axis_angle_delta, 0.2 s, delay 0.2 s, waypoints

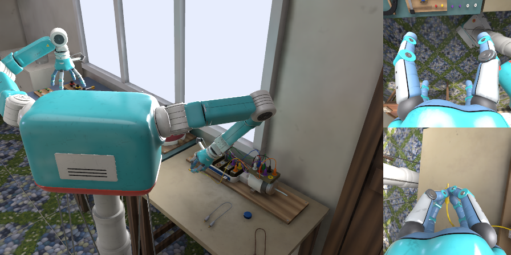R 278 -325 123, 10 63 -77, 8 -77 -63, 2, tips 0 -2 121, 6 0 123, 0 14 120, -12 0 121. L 407 259 474, 0 0 -100, 0 -100 0, 126, tips 0 73 123, 73 0 123, 0 -73 123, -73 0 123. Base. Camera -930 -368 1046, 86 4 -50, 5 -100 2

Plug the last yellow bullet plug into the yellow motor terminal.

right position: -0.7 -5.1 4.0; rotation: 0.02 0.47 -0.88 33.7; gripper: 0.0; thumb: 0.0 2.1 -1.7; index: -3.2 0.0 -2.9; middle: 0.0 -2.8 -2.0; ring: 2.7 0.0 -2.1
left position: 0.0 0.0 0.0; rotation: 0.01 1.00 0.07 0.4
